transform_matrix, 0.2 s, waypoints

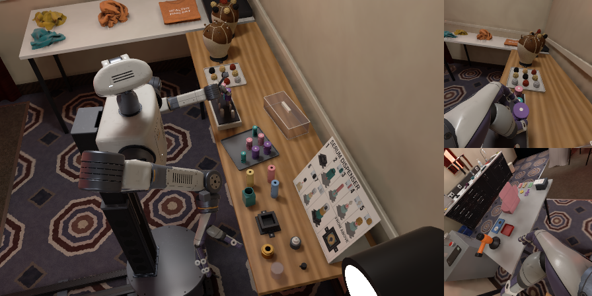R 344 -495 433, 61 -61 -51, -79 -46 -41, 96, tips 15 -12 123, 21 106 124, 4 106 125, -13 107 122, -28 104 102. L 389 602 143, 59 34 -73, 50 -86 0, 19, tips 15 -24 124, 15 -71 125, 6 -45 63, -10 -43 56, -22 -42 51. Base. Camera 375 -999 1439, -1 68 -74, 100 -3 -5
right matrix: -0.012 -0.790 0.612 0.344 -0.651 -0.459 -0.605 -0.495 0.759 -0.406 -0.509 0.433; gripper: 0.096; thumb: 0.015 -0.012 0.123; index: 0.021 0.106 0.124; middle: 0.004 0.106 0.125; ring: -0.013 0.107 0.122; little: -0.028 0.104 0.102
left matrix: 0.634 0.503 0.588 0.389 0.367 -0.864 0.344 0.602 0.681 -0.003 -0.732 0.143; gripper: 0.019; thumb: 0.015 -0.024 0.124; index: 0.015 -0.071 0.125; middle: 0.006 -0.045 0.063; ring: -0.010 -0.043 0.056; little: -0.022 -0.042 0.051
base: 0.000 0.000 0.000

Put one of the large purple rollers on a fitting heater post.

right matrix: -0.012 -0.790 0.613 0.344 -0.651 -0.459 -0.605 -0.495 0.759 -0.406 -0.508 0.433
left matrix: 0.633 0.504 0.587 0.389 0.368 -0.864 0.345 0.602 0.681 -0.002 -0.732 0.122; gripper: 0.004; thumb: 0.016 -0.037 0.121; index: 0.017 -0.058 0.122; ring: -0.010 -0.043 0.055
base: 0.000 0.000 -0.001
